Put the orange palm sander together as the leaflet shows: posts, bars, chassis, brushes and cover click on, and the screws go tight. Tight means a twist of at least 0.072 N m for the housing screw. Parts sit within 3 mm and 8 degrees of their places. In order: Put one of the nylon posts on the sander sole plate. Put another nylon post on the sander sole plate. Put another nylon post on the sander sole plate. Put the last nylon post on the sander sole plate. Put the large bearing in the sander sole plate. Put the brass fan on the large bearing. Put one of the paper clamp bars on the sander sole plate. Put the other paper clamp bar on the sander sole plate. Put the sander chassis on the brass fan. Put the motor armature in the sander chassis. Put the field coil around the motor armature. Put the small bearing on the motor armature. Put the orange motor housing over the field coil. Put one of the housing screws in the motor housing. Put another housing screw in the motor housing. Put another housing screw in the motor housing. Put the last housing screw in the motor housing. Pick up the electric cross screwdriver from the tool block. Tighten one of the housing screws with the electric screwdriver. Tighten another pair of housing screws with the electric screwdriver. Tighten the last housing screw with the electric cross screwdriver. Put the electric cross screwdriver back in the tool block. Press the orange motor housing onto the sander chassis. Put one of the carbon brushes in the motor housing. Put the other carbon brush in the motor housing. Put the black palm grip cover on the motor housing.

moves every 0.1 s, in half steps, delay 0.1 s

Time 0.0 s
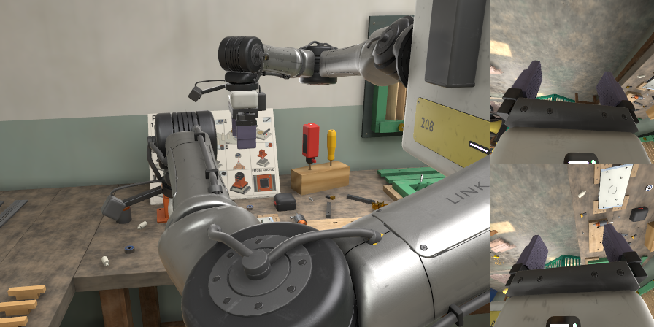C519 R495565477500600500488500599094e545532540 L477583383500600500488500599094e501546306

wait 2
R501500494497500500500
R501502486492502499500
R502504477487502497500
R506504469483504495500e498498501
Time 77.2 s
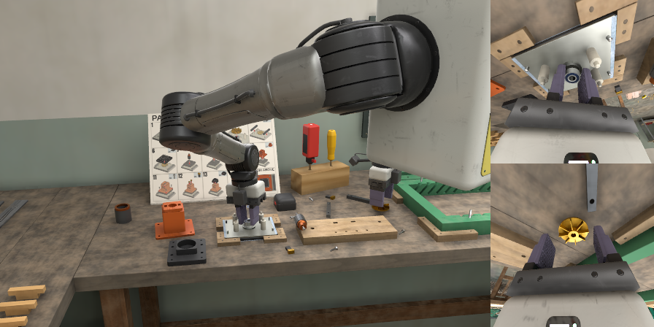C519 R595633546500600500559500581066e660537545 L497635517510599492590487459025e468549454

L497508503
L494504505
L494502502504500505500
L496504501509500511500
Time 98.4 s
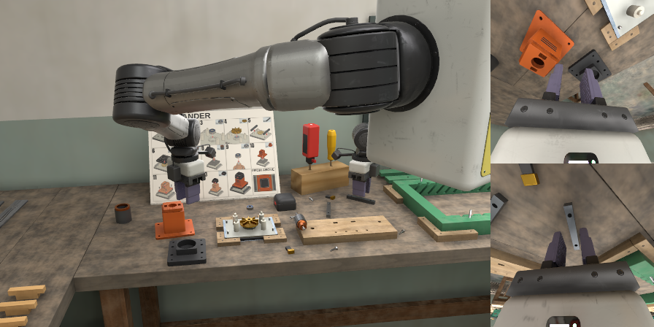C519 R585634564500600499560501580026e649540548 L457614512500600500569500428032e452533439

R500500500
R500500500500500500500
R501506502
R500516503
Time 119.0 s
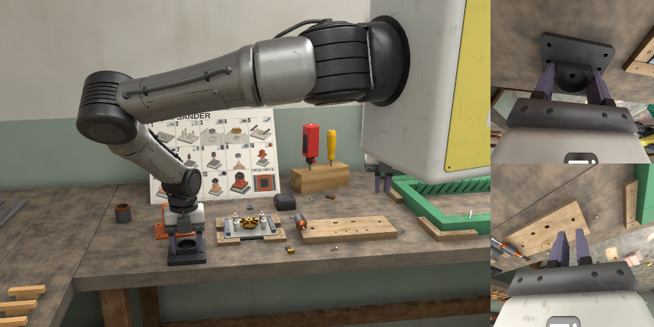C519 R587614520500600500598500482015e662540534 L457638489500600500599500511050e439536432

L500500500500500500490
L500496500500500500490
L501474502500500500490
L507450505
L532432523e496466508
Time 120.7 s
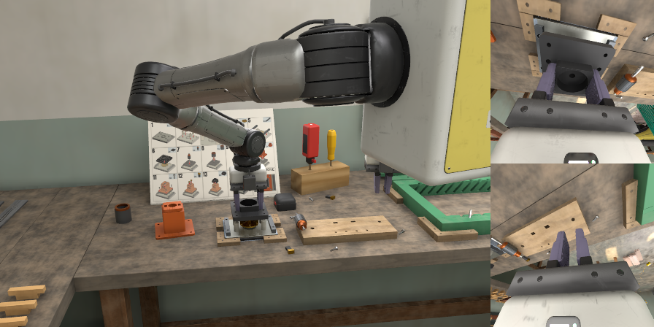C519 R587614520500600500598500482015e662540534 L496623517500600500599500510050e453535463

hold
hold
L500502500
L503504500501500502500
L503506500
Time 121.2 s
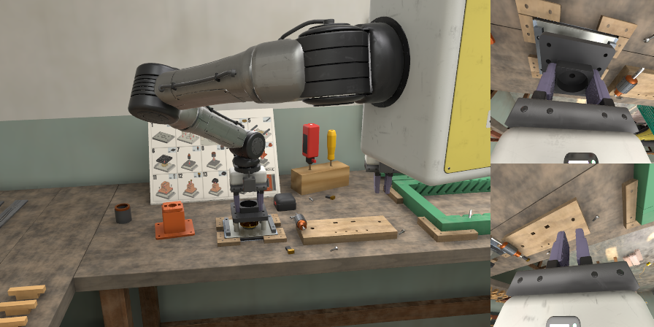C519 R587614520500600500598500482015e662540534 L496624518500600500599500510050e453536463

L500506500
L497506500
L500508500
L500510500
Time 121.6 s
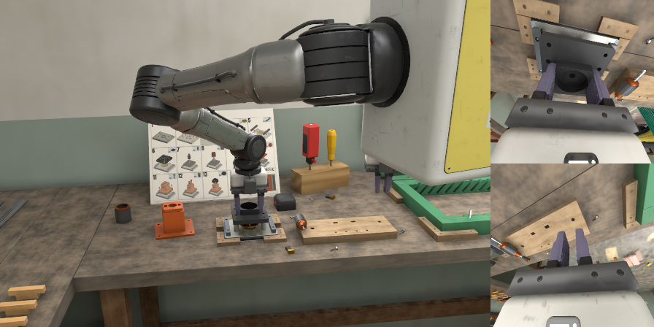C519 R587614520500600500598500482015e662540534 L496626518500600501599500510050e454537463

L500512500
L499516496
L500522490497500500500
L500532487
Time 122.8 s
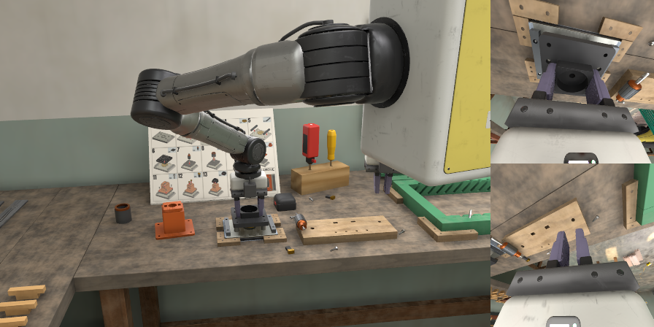C519 R587614520500600500598500482015e662540534 L497628518500600500600500510050e454538463

hold
L499502498500500500510
hold
hold
hold
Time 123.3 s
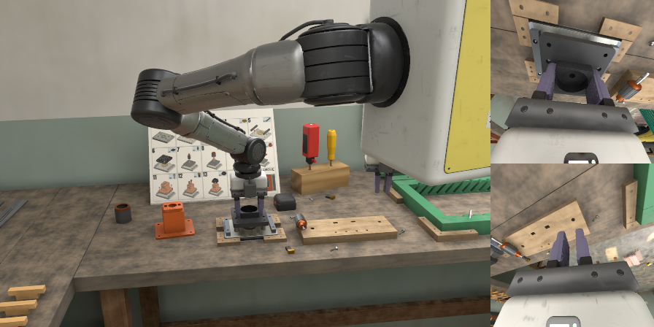C519 R587614521500600500598500482015e662540534 L496628518500600500600500510052e454538463

hold
L503502500
R497500500500500500528 L503498500
R477502498500498500500 L503478500e498480504
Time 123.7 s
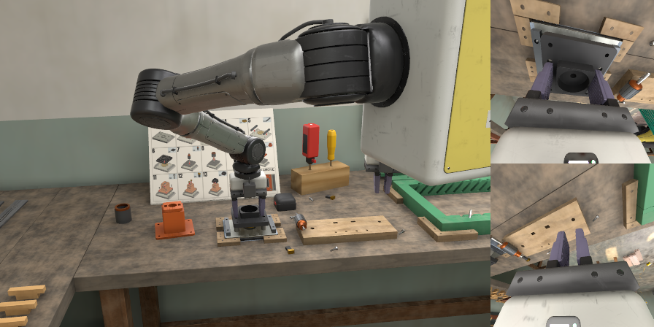C519 R587614520500600500598500482015e662540534 L496628518500600500600500510060e454538463

R451504496500496500500 L500452500503502500469
R412504494501492502500 L499418498512510496500
R387500491500486500500e388510511 L502396493521518488500
R375498488500484500500e374504507 L508386478534530485500
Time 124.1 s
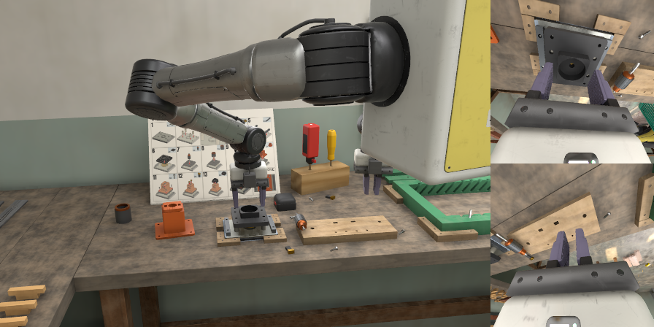C519 R573615519500600500599500487015e645543536 L497615517503600506600497505060e448529457

R372496491500482500500 L513388461547538482500
R372502488500482500500 L519402444556542483500
R375510488501482502500 L523414430558542486500
R394528491501484502500e396518471 L525420423558538489500
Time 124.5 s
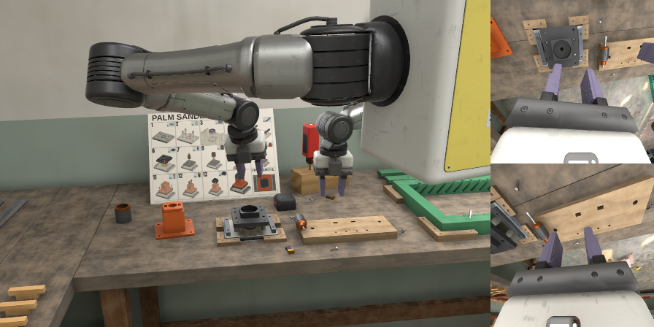C519 R545615517500600500600500500043e619545533 L500592508520590538596490474029e437523431

R420544493500486500500 L524424421555532494500
R456550497500492500500 L519438438539522497500
R486546499501496502500 L513456461523514497500
R501528504 L507478487512506498500
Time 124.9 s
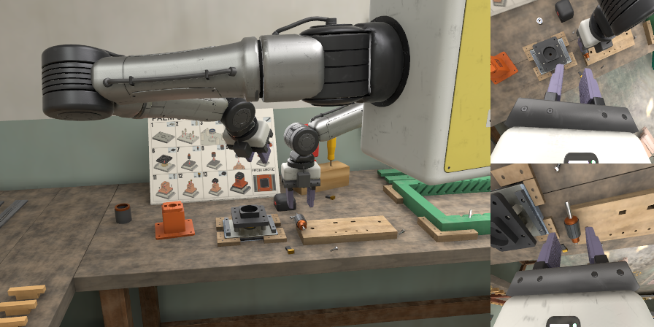C519 R531625515500600500600500509043e606551527 L505576493533572561588500452029e434522408

L502494496
R501502502
hold
hold
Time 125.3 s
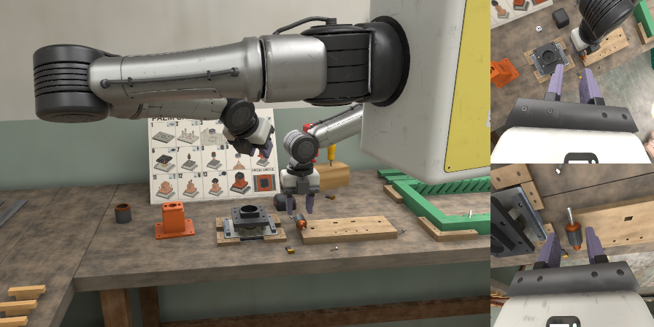C519 R531626516500600500600500509043e607551527 L505575492534570562588500452029e434522407

hold
R501516502
R503532503
R501536502
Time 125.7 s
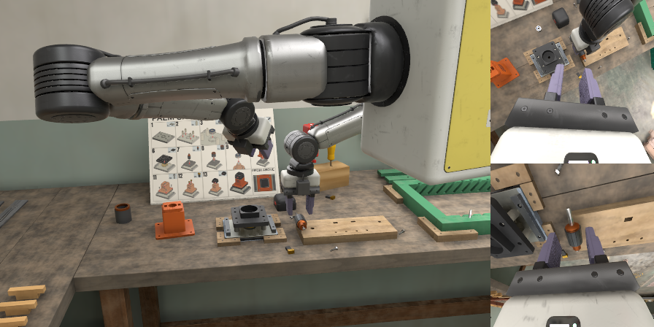C519 R531628516500600500600500509043e607553526 L505575492534571562588500452029e434522407

R500530500
R500520500
R501508502500502500460
R501502502500502500460
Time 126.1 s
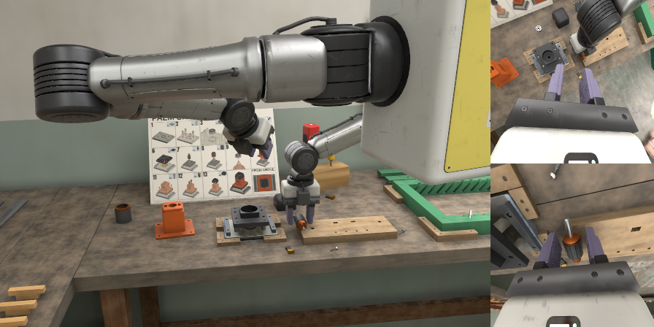C519 R531634516500600500600500509043e606556525 L505575492534571562588500452029e434522407

R500500500500500500460
hold
R500500500500500500460
hold
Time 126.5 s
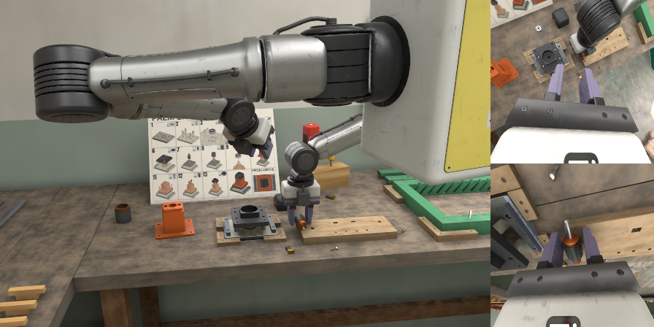C519 R531634516500600500600500508028e606556525 L505575492534571562588500452029e434522407

hold
hold
R500496500
R500474500497502503500e506482511
R496448498491508505500
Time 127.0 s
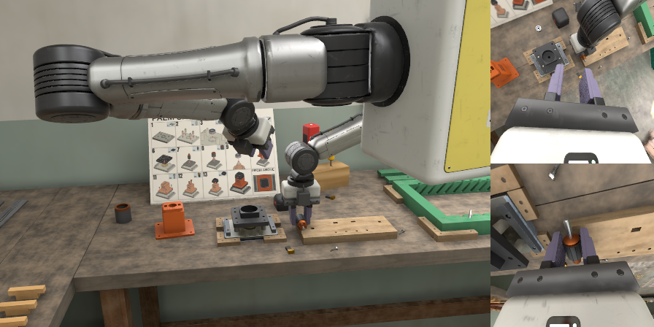C519 R531632516499600499600501508028e607555525 L505575492534571562588500452029e434522407

R489428499473522511500
R481422495454536519500 L501504504
R473430496444542520500 L511518517
R466444497439542516500 L519536533
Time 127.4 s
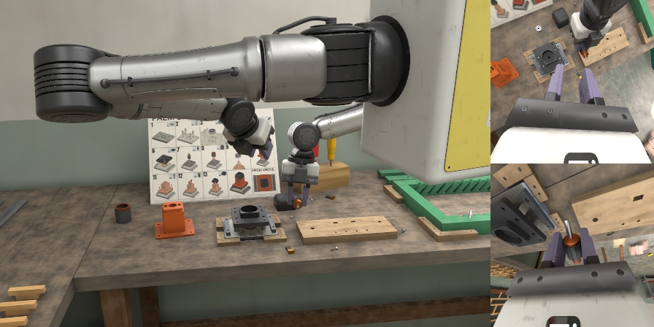C519 R527617515485595472598510483028e614554528 L506577494534571562588500452029e434523409

R459450500438540512500 L525554547
R458452503442536508500 L530560553e513532585
R467460501457524504500 L527550545
R477470500471514503500 L518536535
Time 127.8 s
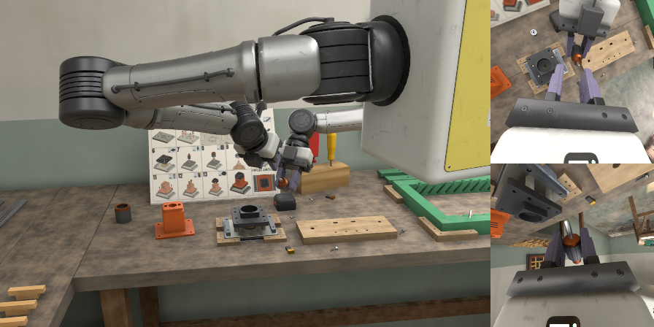C519 R519606515468574441589502454028e613560525 L512589505534571562588500452029e436529426

R486482499484508503500 L508522516
R493490501493504501500 L503510507
R498494501497502500500
hold
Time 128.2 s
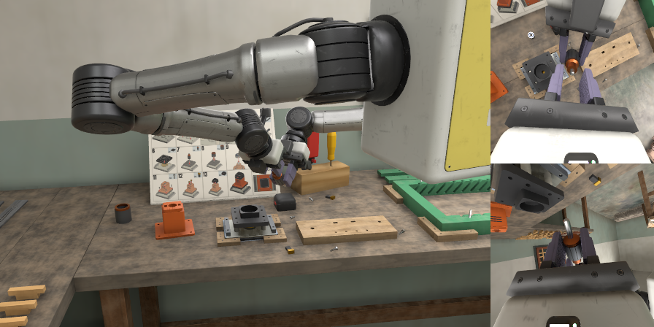C519 R517604515466571438588500452028e612560524 L513592507534571562588500452029e437532429

R500500500
hold
hold
hold
L503510507
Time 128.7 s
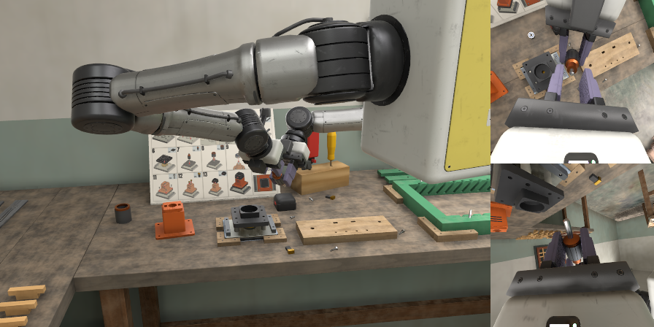C519 R517604515466571438588500452028e612560524 L513591507534571562588500452029e437532429

L508520516499502498500
L511522520
L510518515
L505512509
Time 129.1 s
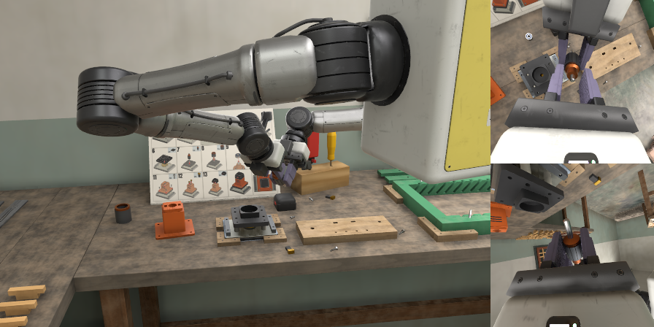C519 R517604515466571438588500452028e612560524 L514595510535571561587499451029e439534433

L502506506500500503471
L500502503
L500500500500500500500
hold
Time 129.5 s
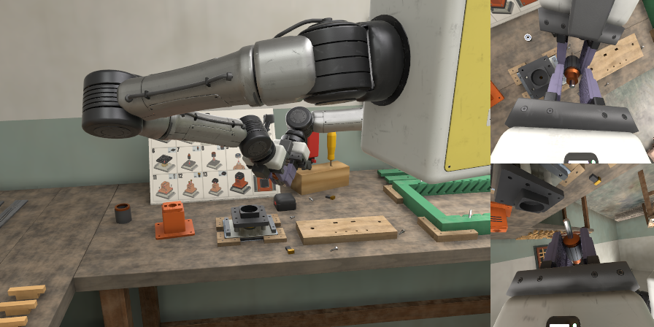C519 R517604515466571438588500452028e612560524 L515596511534571561587500451025e439535434

hold
hold
R500500500500500500510
R500500500500500500509
L500500500
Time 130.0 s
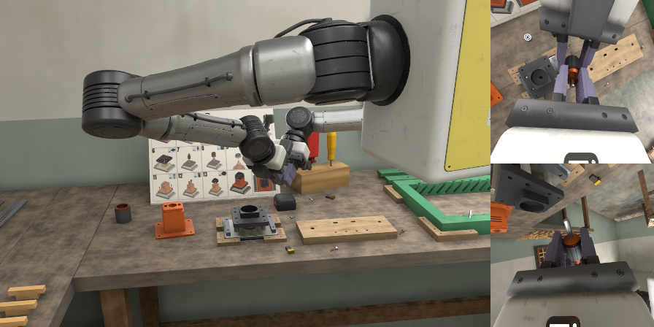C519 R517604515466571438588500452028e612560524 L515596511534571561587500451017e439535434

hold
hold
hold
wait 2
L491482486
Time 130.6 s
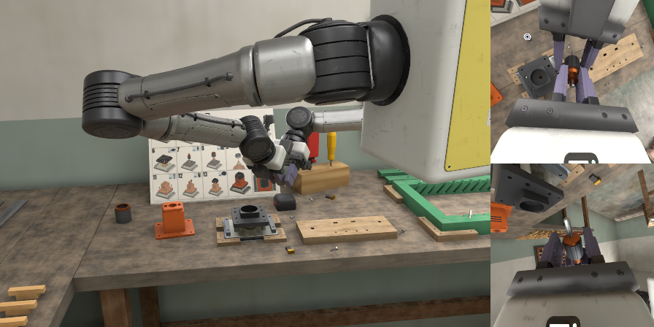C519 R517604515466571438588500452037e612560524 L515597511534571561587500451017e439535434

R501498504 L482464471
R507494515 L477458465497498500500
R517490525506500498500e514482514 L476464473490496503500
R532490518520500489500e527466527 L470484501472490507500
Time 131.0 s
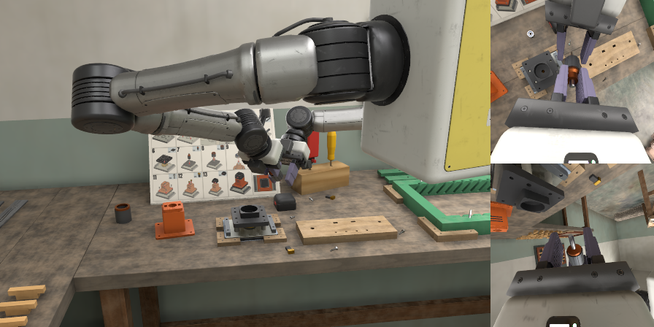C519 R518603517466571438588500452037e613559526 L511590505533573560588499452017e436529427

R543490499535500479500 L460508530455484511500e511450561
R550492480550500472500 L454526548443478518500
R556492467557500469500 L455536552436474523500
R561492458558500466500 L461554547436472526500
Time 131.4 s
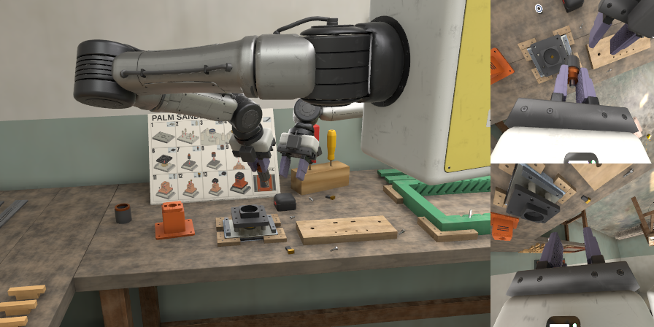C519 R528601515479590463587500452037e619546533 L502593511519592534594494466017e441520444

R560490459553500470500 L469564538443472525500
R549490465541500477500 L482558522461482519500
R535492474526500484500 L492546509482492510500
R519496485511500491500 L496528501494496505500
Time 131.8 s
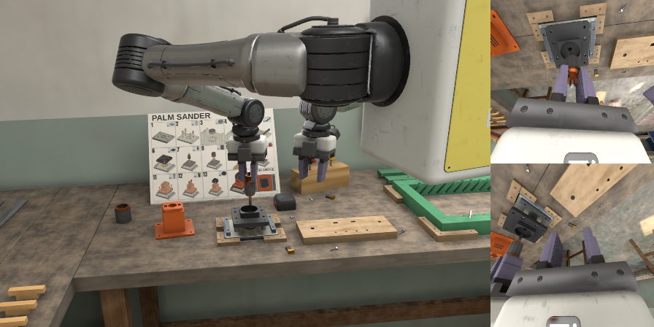C519 R540599508497600497587501452037e617536535 L497605518501600501598499482017e450523461

R503498495503500497500 L497514500
hold
hold
hold
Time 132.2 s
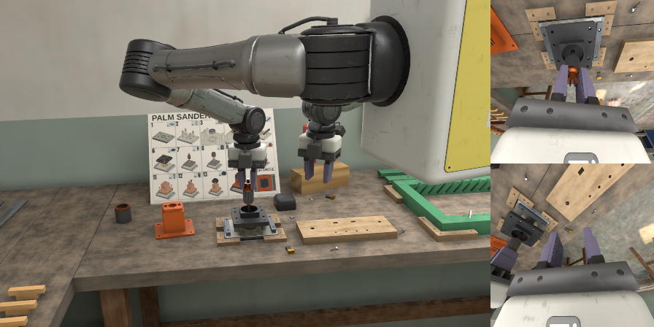C519 R541599507499600500587501452037e616536535 L496608518500600500599500484017e450524462

L503500500
L503502500
L500506500
L498510501
L500516500
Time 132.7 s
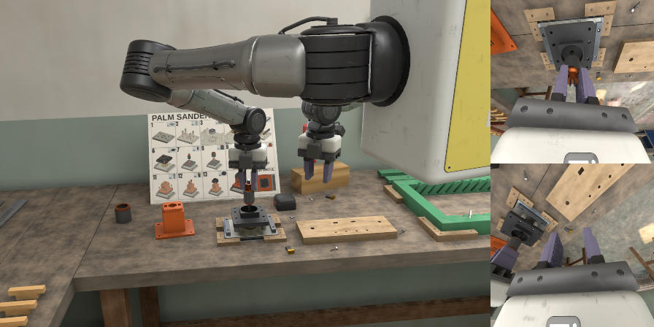C519 R541599507499600500588501452037e616536535 L497609518500600500599500484017e451525462

L500522500e505506506
L500524500
L498522501
L499518498
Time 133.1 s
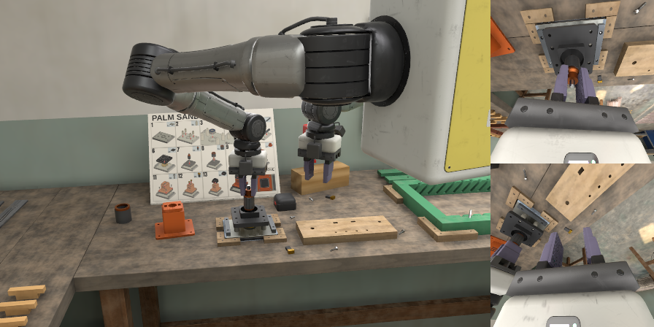C519 R541599507499600500587501452037e616536535 L497614518500600500599500484017e452527463

L500512497499500498500
hold
L502502499500500500500
L502500499
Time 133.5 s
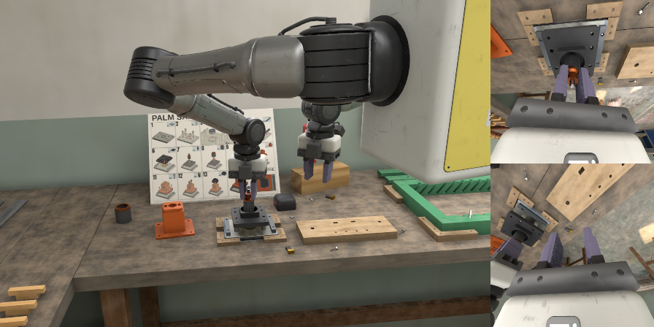C519 R541599507499600500588501452037e616536535 L497615518500600500599499484017e452528463

hold
hold
L500502500500500500510
hold
hold
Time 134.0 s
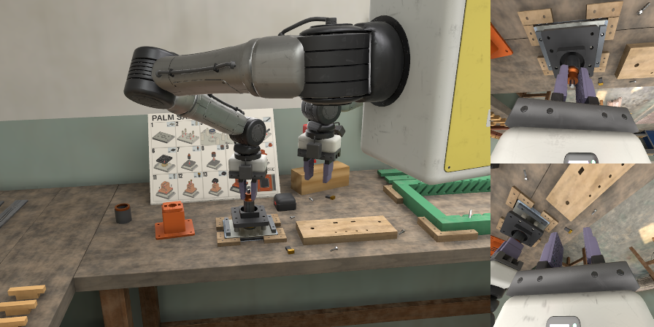C519 R541599507499600500588501452037e616536535 L497615518500600500599500484021e452528463

hold
hold
hold
R512500493 L500488500
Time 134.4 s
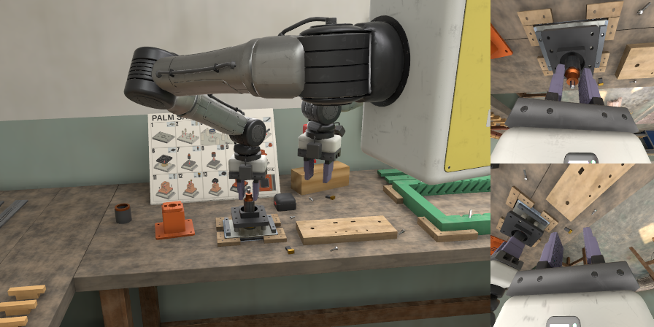C519 R541599507499600500587501452037e616536535 L497616518500600500599500484027e452528463

R533500481 L500466500
R562502465 L496448501500504500500
R587502452 L490440503503512503500
R586500451499500498500 L464446509505526509533e485462481
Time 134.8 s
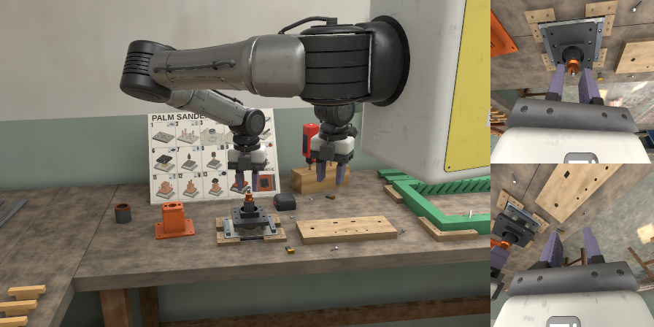C519 R553599500499600500587501452037e625537536 L495606518499600501598501480027e450523461

R567500461 L425458519508546516500e481462474
R538500477 L393472527510560522500e480472470
R514500491 L383486531510564525500e481478467
Re498494501 L382496529507566528500e484486474
